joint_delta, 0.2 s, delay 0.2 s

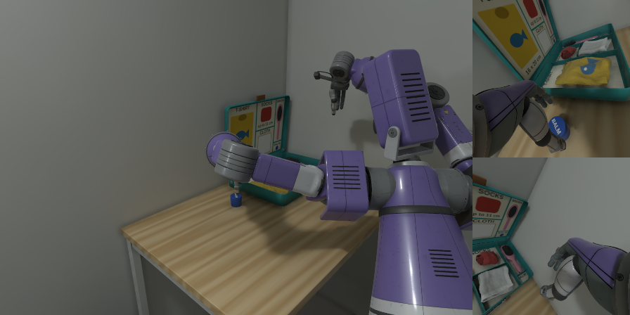R joints 170 -10 -81 59 79 -104 76, 528 134 362, 17 -3 -99, 96 -20 17, 41, tips 15 19 124, 21 75 126, 4 75 125, -13 76 122. L joints 86 125 -59 111 122 -42 -11, 372 510 85, 1 -10 -99, -100 -6 0, 75, tips 15 -2 124, 21 -92 126, 3 -92 125, -13 -93 122. Torso joints 247. Base. Camera -707 374 581, 94 12 -33, 12 -99 -2

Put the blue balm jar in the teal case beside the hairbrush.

R500500500500500500500501t500500500i500500500m500500500r500500500 L500491482498494515494497t500499500i500501500m501501500r500503500 B500500500
